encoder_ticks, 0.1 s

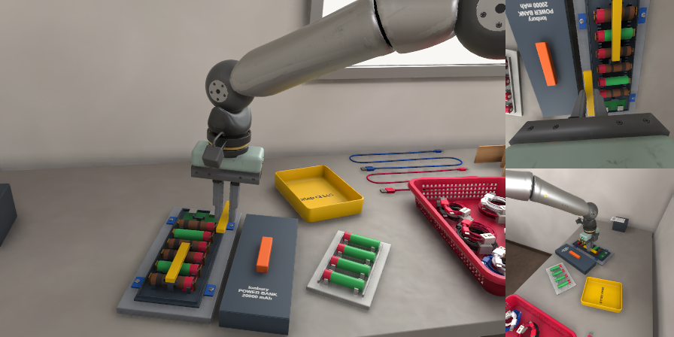R joints 48 51 9 68 -7 60 -111, 525 -448 893, 3 -1 -100, 95 -30 4, 13. Torso joints 488. Camera 604 216 1301, -17 -89 -43, -98 17 3
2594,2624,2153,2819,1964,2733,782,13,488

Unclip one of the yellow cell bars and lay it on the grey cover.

2617,2587,2150,2909,1961,2699,769,0,488
